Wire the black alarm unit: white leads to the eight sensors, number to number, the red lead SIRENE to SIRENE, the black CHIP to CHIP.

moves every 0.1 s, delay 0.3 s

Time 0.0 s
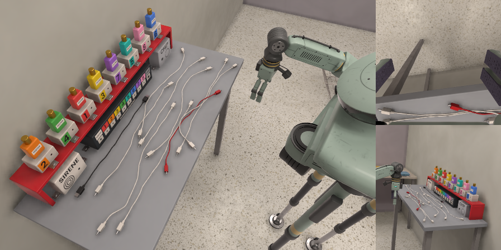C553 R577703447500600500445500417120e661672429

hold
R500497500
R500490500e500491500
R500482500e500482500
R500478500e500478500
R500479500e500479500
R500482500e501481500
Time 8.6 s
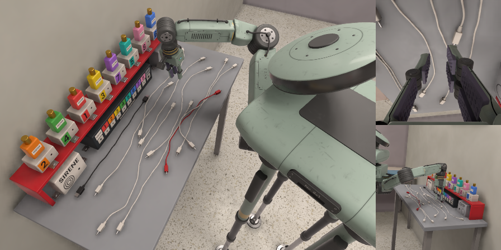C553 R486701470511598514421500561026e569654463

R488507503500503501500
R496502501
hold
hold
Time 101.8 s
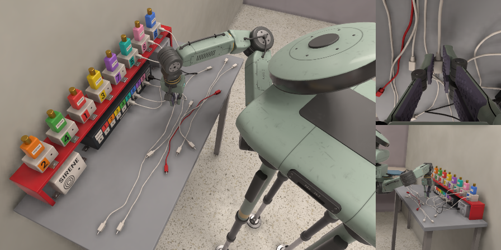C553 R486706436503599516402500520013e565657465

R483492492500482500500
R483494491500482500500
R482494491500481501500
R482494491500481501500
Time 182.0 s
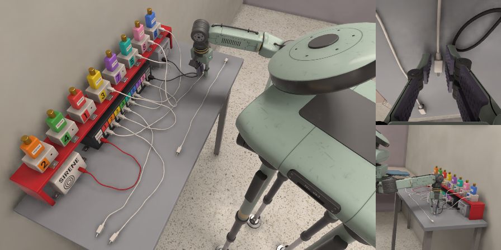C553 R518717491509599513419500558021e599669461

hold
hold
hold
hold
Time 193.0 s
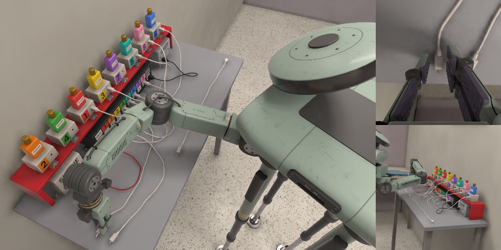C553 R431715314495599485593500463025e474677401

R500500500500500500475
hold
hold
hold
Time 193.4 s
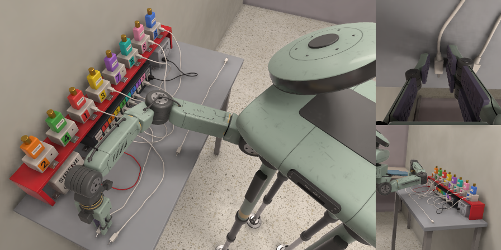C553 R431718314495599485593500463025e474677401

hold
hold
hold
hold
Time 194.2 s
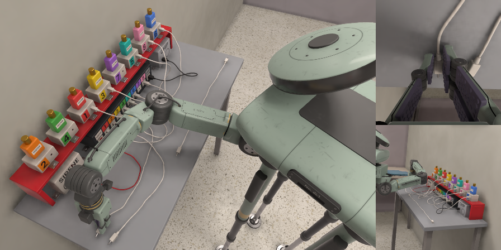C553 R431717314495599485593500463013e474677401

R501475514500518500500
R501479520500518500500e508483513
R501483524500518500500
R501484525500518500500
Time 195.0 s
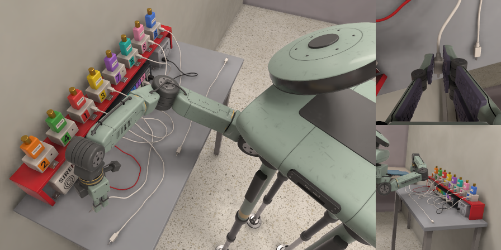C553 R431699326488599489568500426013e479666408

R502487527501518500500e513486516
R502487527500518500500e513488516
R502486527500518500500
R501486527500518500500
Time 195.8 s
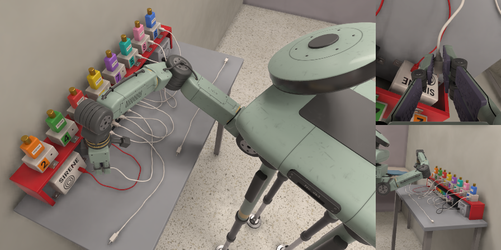C553 R433687350484599496518499402013e489657423

R488492527500519500500e509491505
R485494525500518500500
R481497523500519500500
R478499521501518500500
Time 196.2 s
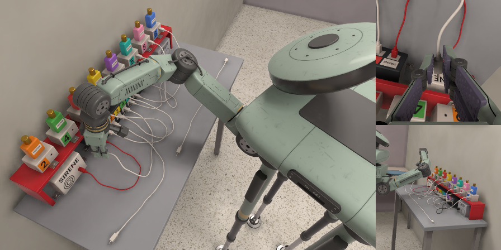C553 R431683361484599501494500400013e493653427

R474500521501513501500
R472500520500507501500e495501493
R475500517e494501492
R480500511e494502492
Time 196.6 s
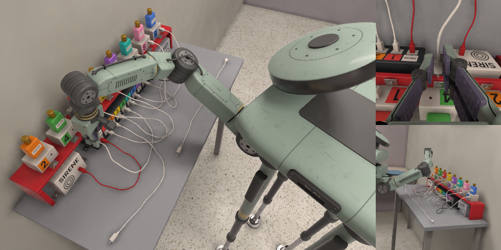C553 R422681372486599505464500407013e494652426

R489501505501500501500
hold
hold
hold
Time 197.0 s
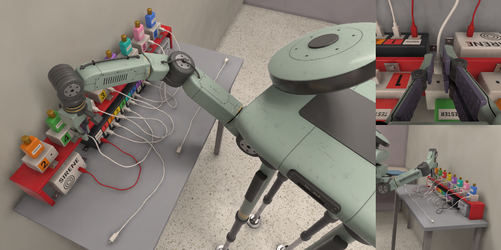C553 R412681378486599506460500408013e491653423

hold
R498499500
R497499501
R496500501
R495500502
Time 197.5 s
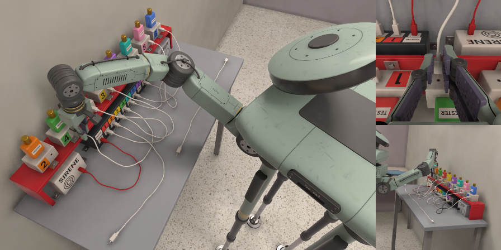C553 R412681378485599506460500408013e491653422

R495500502499500499500
R495500502
R495500502
R495500502501500501500
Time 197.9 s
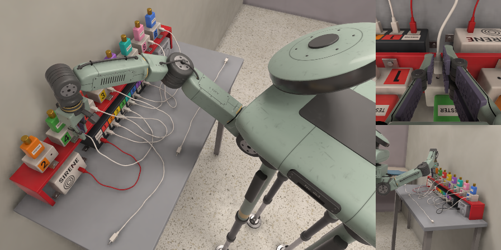C553 R410681379485599506460500408013e490653421

R494500502
R493500502
R493500503
R492500503
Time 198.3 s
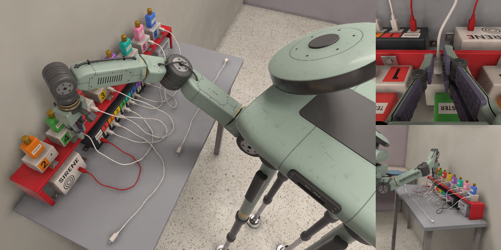C553 R409681380487599506460500408013e489654420

R491500504
R490501504
R490501504
hold
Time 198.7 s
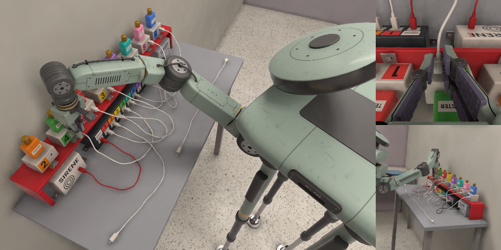C553 R408681380488599506460500408013e488654418

hold
R496501501
R499501500500501503512
R500501500
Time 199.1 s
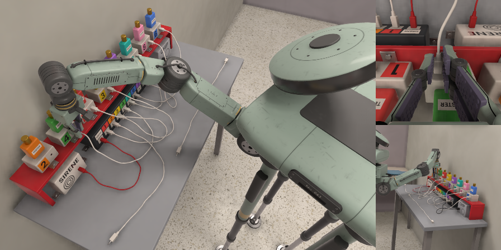C553 R407681380488599506461501408013e487654417

hold
hold
R502498499
R506493497
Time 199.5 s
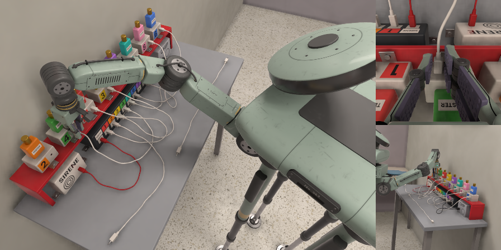C553 R407681380486599506460500408021e488654419

R513489494500498500500
R524490489500492500500e511491511
R533494484500485500500e514493517
R533500478500482500500e510498515
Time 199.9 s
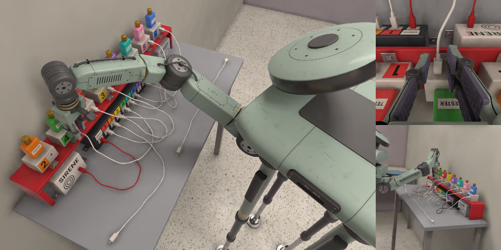C553 R409679379486599506460500408025e489653419

R528505472500481499500e503502508
R520510465500480499500e496505499
R512512461500480499500e490507491
R510513459500480499500e488508487
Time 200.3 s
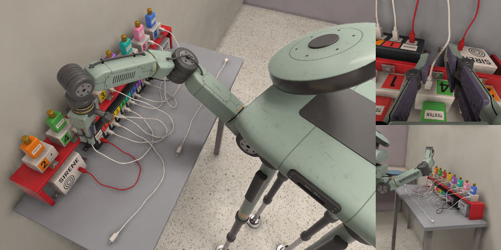C553 R422678371484599503481500402025e494651425

R511512459499481499500e488507486
R513510460499481500500
R513509460500481500500
R513510461500481500500
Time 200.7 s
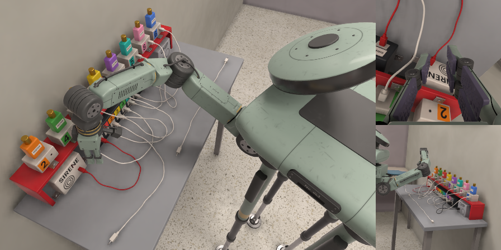C553 R428683354485599499511500401025e490653423

R513510460500480500500
R514509460499480500500e489505480
R513510460499481500500e490505479
R513515461500480500500e489509479
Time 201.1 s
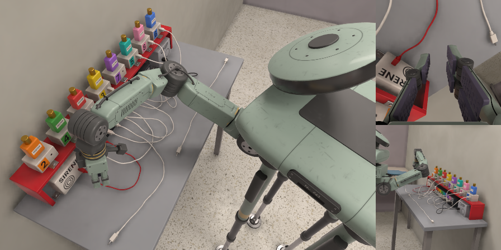C553 R434687337486599494539500408025e485657416

R512520464500480500526e489512480
R510524468499481500500e490515484
R508528472499482500500e490517486
R507527478500487500500
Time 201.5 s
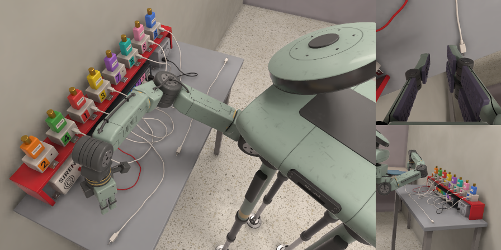C553 R440693320488599491565500424025e480660406

R505523483500493500500
R503513491499497500500
R501504497
R500500500500500500500
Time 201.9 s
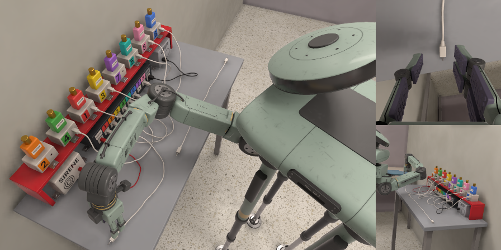C553 R443704309491599488580500441050e476666399

hold
R500501500500500500474
R500506500
R500512500
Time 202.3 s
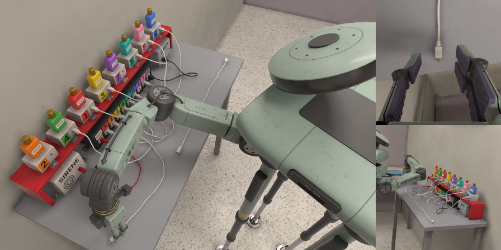C553 R443706307491599488581500442051e475668398

R500519500
R500522500500499500500
R500519501e499507503
R500514501e500503503
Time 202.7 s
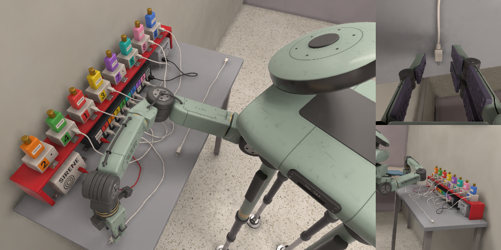C553 R444710307491599487581500442033e475670399

R500506500
hold
hold
R500500500500500500475
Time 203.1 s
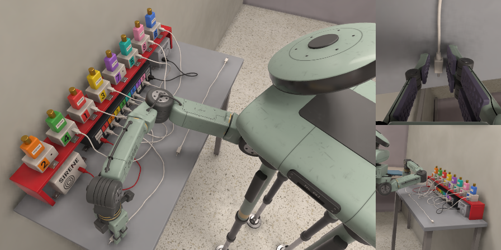C553 R444717307491599487582500443025e474673400

hold
hold
hold
hold
hold
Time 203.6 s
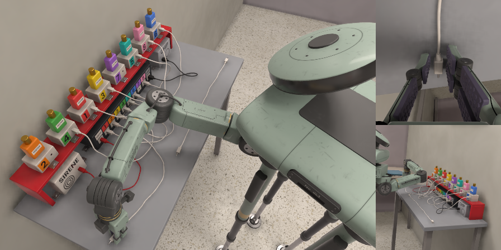C553 R444718307491599487582500442021e474673400

hold
hold
R500490500500502500500
R500481501500504500500
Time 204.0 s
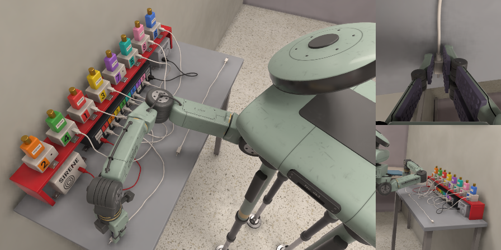C553 R444718307491599487582500442013e474673400

R498474503500510499500
R495472506499516499500
R491474512499518499500
R488477517498519499500e507485509
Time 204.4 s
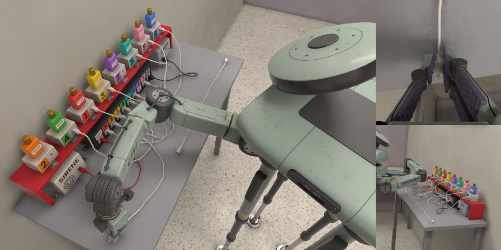C553 R444714307491599488580500440013e475671400

R486480521498519499500e507486511
R485483522499519498500e507489511
R484485523499519499500
R484486523498519499500
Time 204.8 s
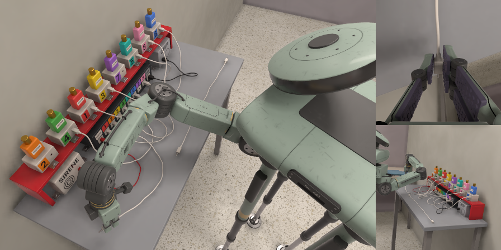C553 R440702312489599488562497422013e477665401

R484485523498519499500
R484485522499519499500
R484485522499519500500
R484485523498519500500e507490508
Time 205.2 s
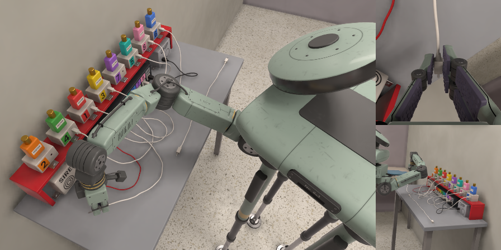C553 R433695322488599489537494407013e480662406

R484485523498518500500e508489507
R484486523498518500500
R483487522499519501500
R481488523499519501500
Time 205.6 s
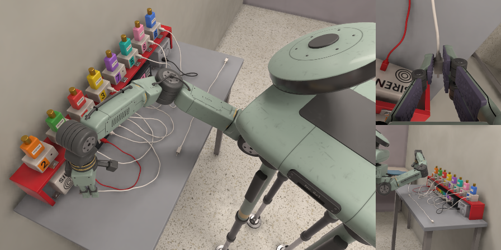C553 R426689332486599490509491401013e482658409

R480491522498519500500
R478494522498518500500
R474497521499514501500e500497495
R471499520500509501500e498499492
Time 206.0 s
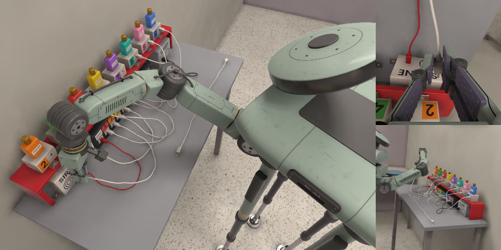C553 R419683342483598492481489402013e484655411

R473500516e495502489
R479500511e495503489
R488500506
R496500501500500501500
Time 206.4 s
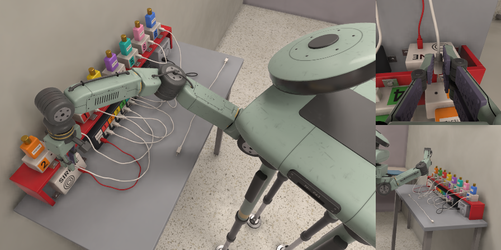C553 R407681351482598493461486409013e484654409

hold
hold
hold
R498500501
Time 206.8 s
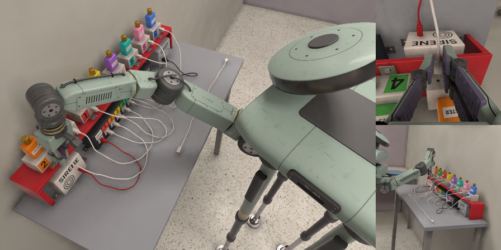C553 R402681354481598494460486409013e482655405

R496500502
R496500502
R496500502
R496500502
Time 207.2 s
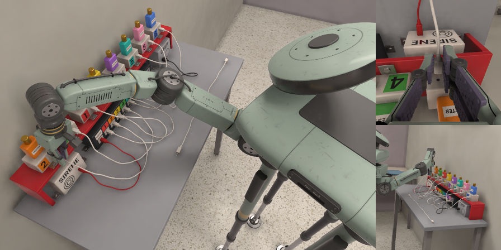C553 R401681354481598493460486409013e482655405

R495501502
R495501502
R494500502
R493501503
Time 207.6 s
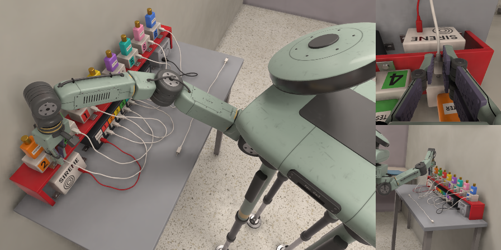C553 R399681355481598493460486409013e482656404

R493501503
R492501504
R491501504
R490501505
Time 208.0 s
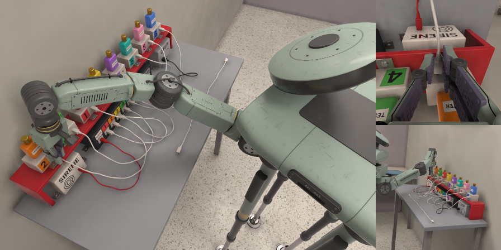C553 R398681356482598493460486409013e481656402

R489501505
R489501505
hold
hold
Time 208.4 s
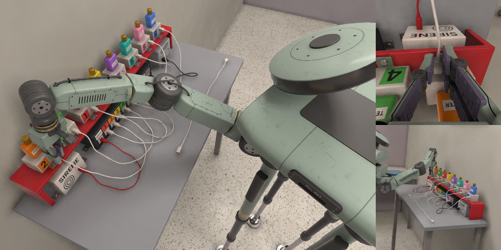C553 R397681356483598493461487409013e480657400

R490502505
hold
R490502505
hold
hold
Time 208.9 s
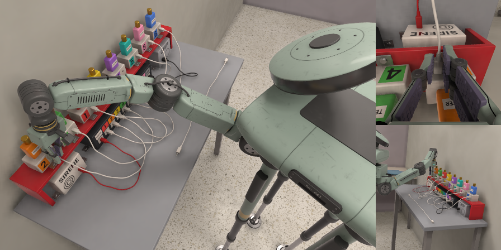C553 R397681356483598493461487409013e480657399

R494501503
R499501501500501503512
hold
R499501501
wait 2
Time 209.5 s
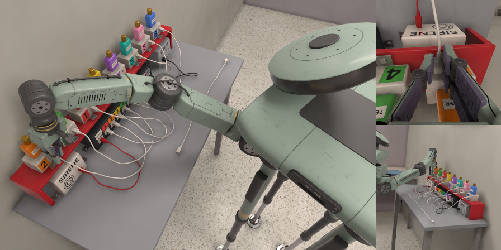C553 R397681356482598493461487409013e480657401

hold
R501499499
R507494497
R514489494500499500500
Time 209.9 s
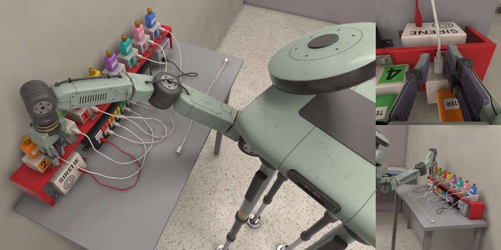C553 R396681356481598493460486409025e481657402

R526489489501493500500e509490514
R538494485501487500500e510490522
R547498484501483499500e512494527
R551500485502481499500
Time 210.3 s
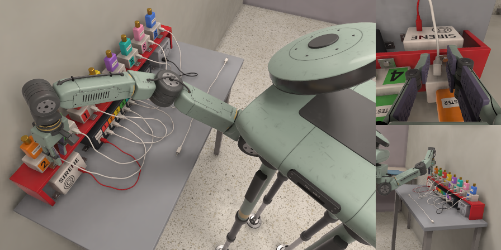C553 R400679355481598493461486409025e482655403

R552502488502481499500
R554504490501480499500
R555506492501480499500e510503524
R554506492502480499500e510501520
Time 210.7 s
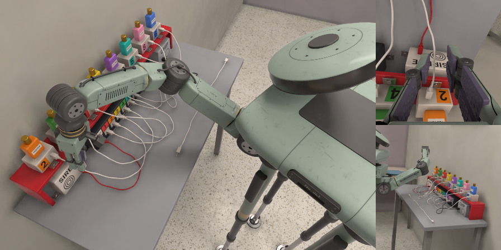C553 R421677348482598491486489402025e487652414

R555505492502480499500e508503517
R554505495502481499500e507505515
R552505504502481499500e509507519
R547504516501481499500e511512525
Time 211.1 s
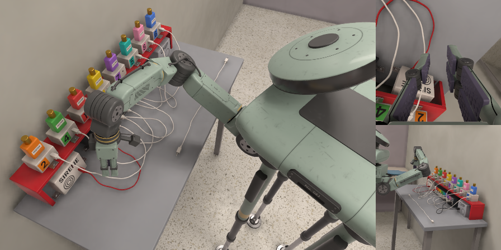C553 R444680344485598489515492402025e492653425

R538502532501480499500e514518532
R529501544502480499500e519521536
R524500549502480500500e530514538
R522500550502480500500e541506539
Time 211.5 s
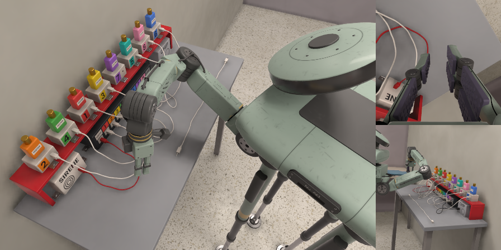C553 R464681346487598488539494408025e496656433

R522502550501481500500e550502538
R523507548501481500500e550507535
R523519539502481500500e546511529
R522532529502481501526e546512525
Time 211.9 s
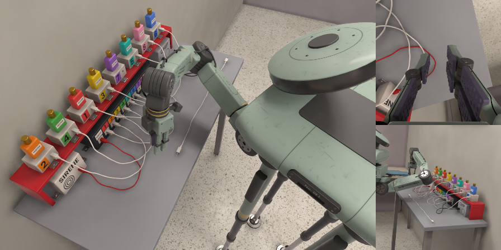C553 R476682369490599487567497426025e509662450

R520540519501481501500e535519520
R518542512501483500500e529517515
R514536508501489500500e522514510
R511526506500494500500e515516508
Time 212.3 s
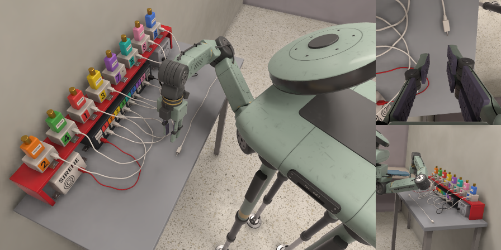C553 R486692384492599486585499447029e530667464

R506513503
hold
R500500500501500500500
hold
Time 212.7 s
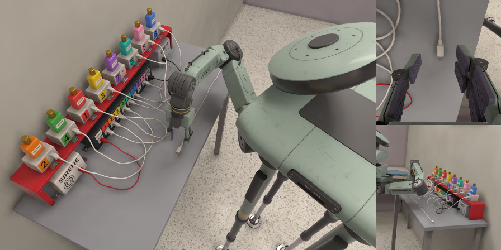C553 R492706388494599485592500461051e540675469

R500501500500500500474
R500506500
R501512499500499500500
R501519499
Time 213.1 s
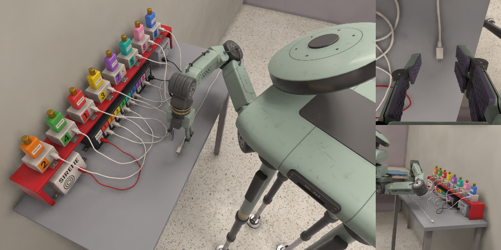C553 R492706388494599486592500461051e540675469

R501522499500499500500
R501519500500499500500
R500513500
R500507500
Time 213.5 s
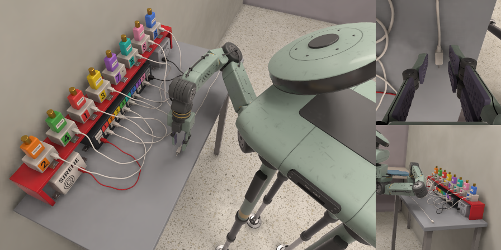C553 R492713387494599486593500462026e540678470

hold
hold
R500500500500500500475
hold
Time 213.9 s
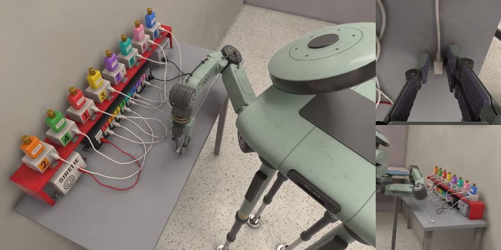C553 R492718387494599486593500463025e541682471

hold
hold
hold
hold
hold
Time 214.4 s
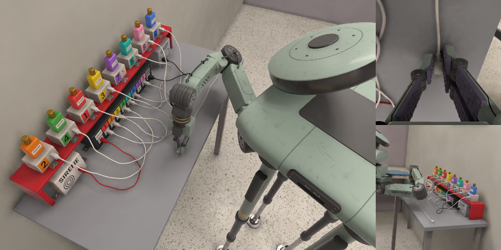C553 R492718387494599486593500463014e541682471

hold
R500491500500501500500
R500481500500503500500e502485498
R499472503500509500500
